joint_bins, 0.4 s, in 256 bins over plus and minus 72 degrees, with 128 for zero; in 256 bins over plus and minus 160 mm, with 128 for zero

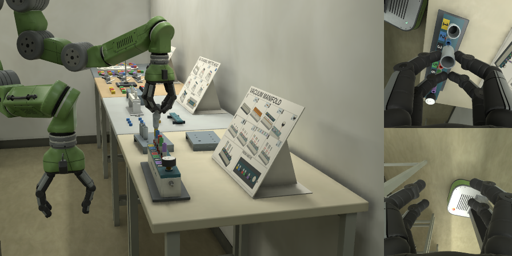R joints 43 -22 66 54 138 121 -100, 367 -462 934, 0 0 -100, -96 -27 0, 68, tips 18 -42 146, 18 42 146, -18 42 146, -18 -42 147. L joints -18 8 58 48 117 152 -18, 544 48 1067, -1 0 -100, 88 47 -1, 16, tips 19 15 147, 18 -17 147, -18 -7 144, -18 8 144. Torso joints 845. Base. Camera 680 -1531 1384, -2 97 -23, 100 2 0

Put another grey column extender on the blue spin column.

128 128 128 128 128 128 128 138 128 128 128 128 128 128 128 128 128 128 128 128 128 128 126 129 130 126 130 3 128 128 128 128 128 128 128 128 128 128 128 128 128 128 128 128
